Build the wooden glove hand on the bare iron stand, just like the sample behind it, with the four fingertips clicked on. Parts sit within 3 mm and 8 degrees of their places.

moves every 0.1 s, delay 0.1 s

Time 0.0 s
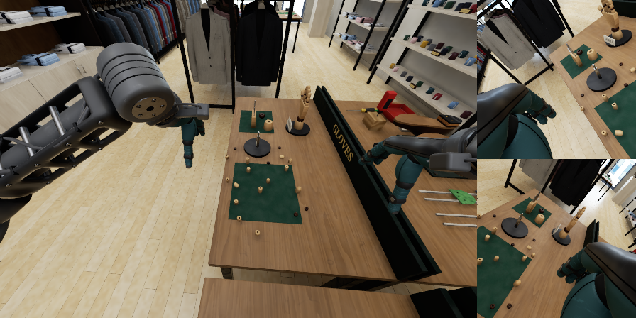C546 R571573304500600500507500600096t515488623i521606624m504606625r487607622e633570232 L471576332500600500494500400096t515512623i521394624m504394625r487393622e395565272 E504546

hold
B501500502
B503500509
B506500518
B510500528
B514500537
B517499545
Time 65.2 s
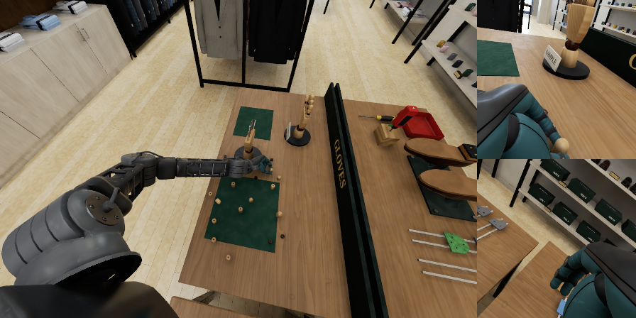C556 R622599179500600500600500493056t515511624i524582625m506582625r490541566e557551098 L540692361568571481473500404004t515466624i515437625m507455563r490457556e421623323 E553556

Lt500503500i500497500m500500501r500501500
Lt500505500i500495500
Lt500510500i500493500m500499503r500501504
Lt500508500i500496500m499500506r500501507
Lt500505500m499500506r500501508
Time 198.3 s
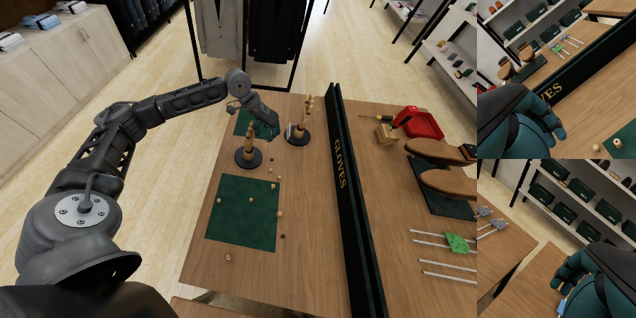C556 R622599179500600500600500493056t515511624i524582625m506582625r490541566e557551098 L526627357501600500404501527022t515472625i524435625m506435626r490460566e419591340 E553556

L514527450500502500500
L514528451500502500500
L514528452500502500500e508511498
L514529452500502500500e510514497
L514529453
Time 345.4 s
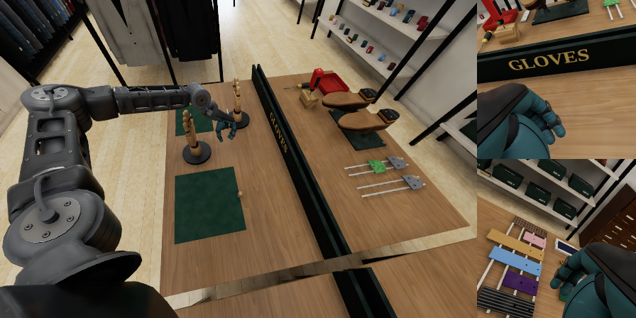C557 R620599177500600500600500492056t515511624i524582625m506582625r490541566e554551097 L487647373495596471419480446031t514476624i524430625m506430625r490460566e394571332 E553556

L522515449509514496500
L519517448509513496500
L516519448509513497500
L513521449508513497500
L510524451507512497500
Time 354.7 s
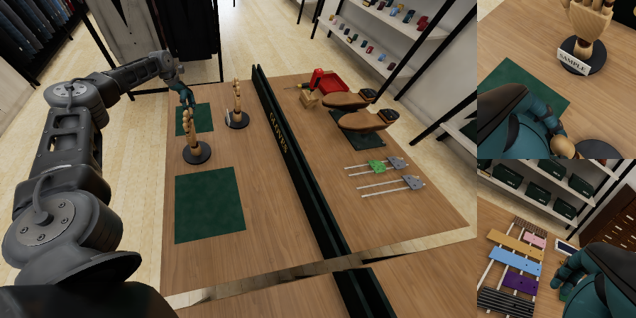C557 R620599177500600500600500492056t515511624i524582625m506582625r490541566e554551097 L442641411509581441471446421010t514467624i524438626m506445624r490457556e403573337 E553556

L499505496500498500500
L497504496500497500500
hold
L499501500500499500500
hold
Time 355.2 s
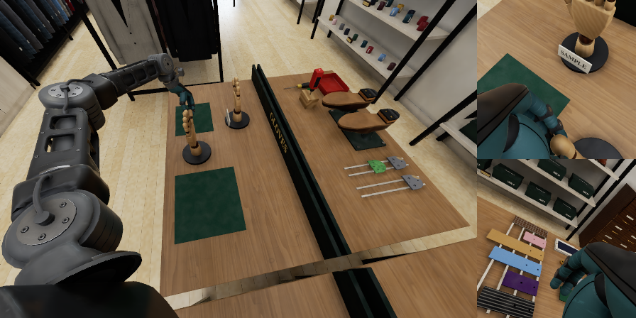C557 R619600177500600500600500492056t515511624i524582625m506582625r490541566e554551097 L441643410510581442473446420010t514467624i524438626m506445624r490457556e400572336 E553556

L500500500t504489497i498513495m500499500
hold
Lt503492498i498510497
Lt501497499i499503499
Lt500501500i500498500
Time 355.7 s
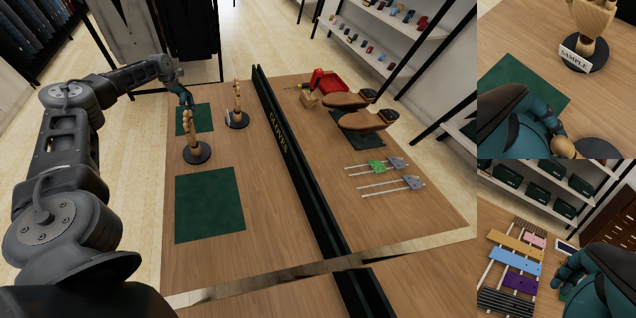C557 R619600177500600500600500492056t515511624i524582625m506582625r490541566e554551097 L441643410510581442473446420011t515468624i524438625m506445624r490457556e400572336 E553556

Lt500503500i500496500m500497500
Lt500505500i500495500m500495500
Lt500513500i500488500m500482501r500502504
Lt500509500i500492500m500485501r500503506
Lm500489501r500503507
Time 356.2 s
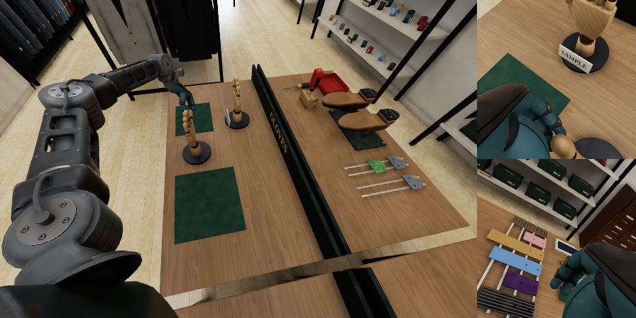C557 R620599177500600500600500492056t515511624i524582625m506582625r490541566e554551097 L441643410510581442473446420025t515474624i524431626m506438624r490458557e400572336 E553556

Lr500501506
hold
hold
hold
L500491506t501500501r500500501
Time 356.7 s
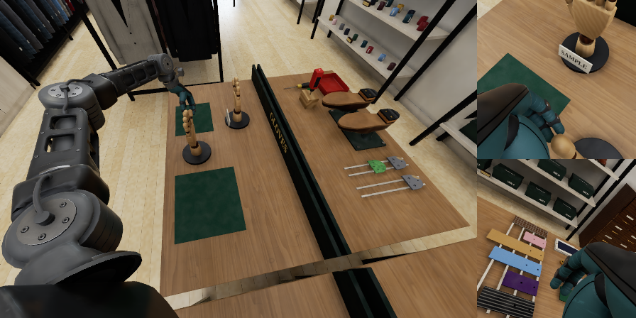C557 R619599177500600500600500492056t515511624i524582625m506582625r490541566e554551097 L441643410510581442473446420038t514480624i524426626m506427625r490460565e400572336 E553556

L498482513t501506501i500494500m500494500
L493471518503502497500t500512501i500488500m500488500
L485466516507504494500t500511500m500489500
L473469504510506491500
L466478490512507490500
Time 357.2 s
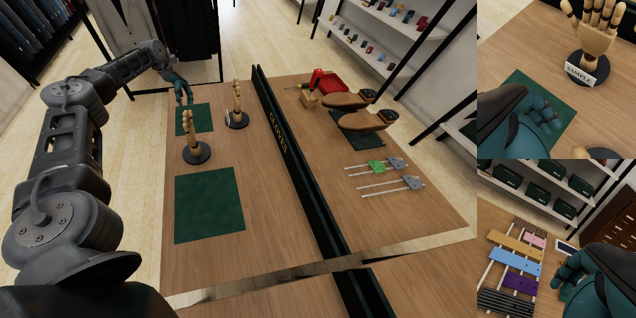C557 R619599177500600501600500492056t515511624i524582625m506582625r490541566e554551097 L437631417513583446467453418060t515490625i524415626m506416625r490460566e402572337 E553556

L463487481513508489500e449499465
Re500499500 L465492477513508489500e452503462
L466495476513508488500
L467496476512508488500
L465499475511508489500
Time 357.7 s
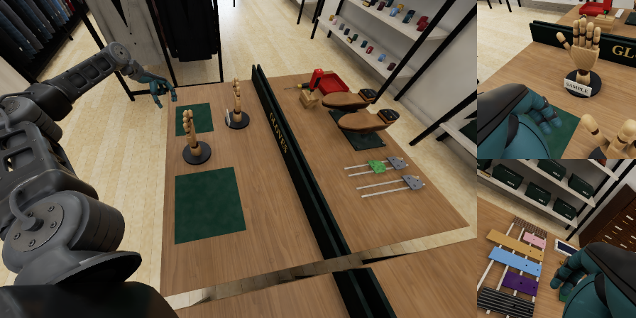C557 R620600177500600501600500492056t515511624i524582625m506582625r490541566e554551097 L420626407524590464449480417062t515492625i524414626m506415625r490460566e379572320 E553556

L466498475511507490500
L472499479509505492500
L479500484505504495500
L489500492502502497500
hold
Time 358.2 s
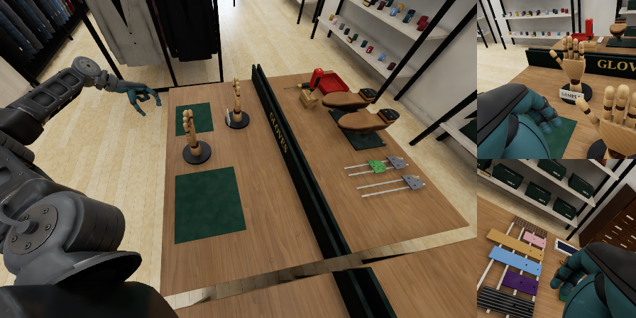C557 R620600177500600500600500492056t515511624i524582625m506582625r490541566e554551097 L407625397533591474439500421062t515492625i524414626m506415625r490460566e368576304 E553556

L500500500500500500500
hold
hold
hold
hold
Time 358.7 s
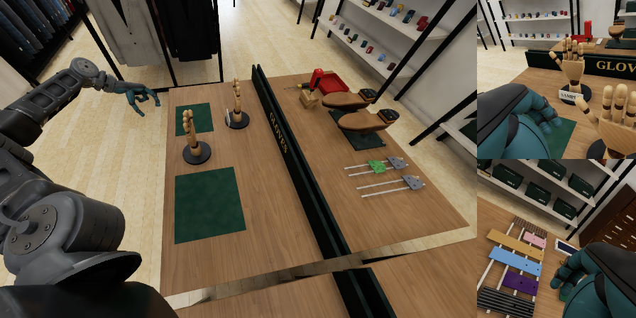C557 R619600177500600500600500492056t515511624i524582625m506582625r490541566e554551097 L406625397534591474439500421062t515492625i524414626m506415625r490460566e367577303 E553556

hold
hold
hold
hold
hold
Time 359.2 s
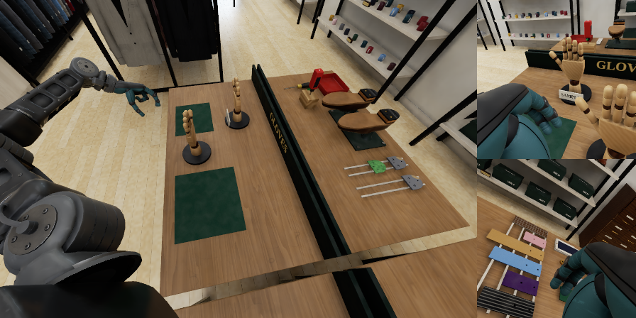C557 R619600177500600500600500492056t515511624i524582625m506582625r490541566e554551097 L406625397534591474439500421062t515492625i524414626m506415625r490460566e367577303 E553556

done
